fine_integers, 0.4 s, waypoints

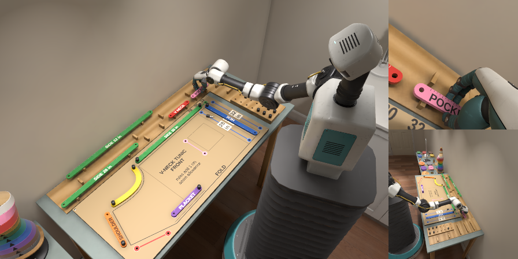R 606 -470 34, 4 -1 -100, 94 -35 4, 19, tips 15 30 125, 23 64 126, 6 64 125, -10 40 58, -21 40 53. Base. Camera 191 840 1248, 21 -63 -75, -95 -32 0
60591,-46995,3429,25586,17741,406,1933,1491,2972,12456,2337,6379,12571,631,6432,12487,-955,4040,5841,-2126,4009,5330,0,0,0

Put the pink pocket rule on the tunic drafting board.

59560,-42926,6605,24088,19706,427,464,1617,4380,12091,2220,5583,12355,601,5860,12260,-1054,4190,5655,-2139,4152,5060,5,6,0
